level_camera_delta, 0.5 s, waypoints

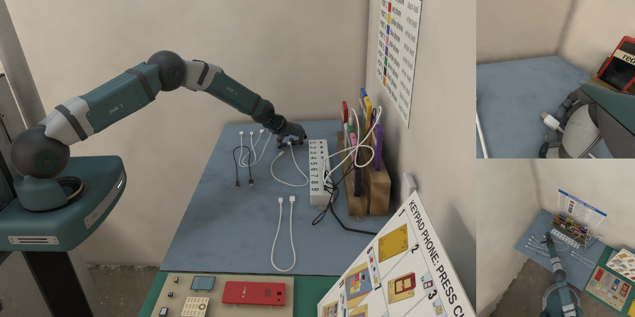R 122 609 1223, -8 93 37, 98 0 21, 14, tips 18 26 106, 18 68 108, 6 44 74. Base. Camera 606, -5 46 89, 99 11 0

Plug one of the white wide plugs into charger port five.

R500500500500500500493t500505500i500495500m500501500
